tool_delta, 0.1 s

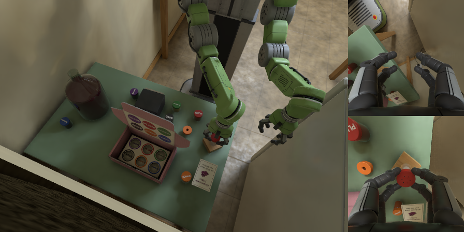R 196 830 341, 0 100 0, 89 0 -46, 20, tips 20 -17 145, 18 19 145, -18 18 145, -18 -18 145. L 406 758 331, 0 100 0, 61 0 -80, 40, tips 18 28 146, 18 -28 146, -18 -28 147, -18 28 147. Base. Camera 924, 1 88 47, 100 -2 0

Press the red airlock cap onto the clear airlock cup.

R501499502500501500488t499501500i500498500m500499501r500502500 L499501501500500500501t500500500i500500500m500500500r500500500 B500500500
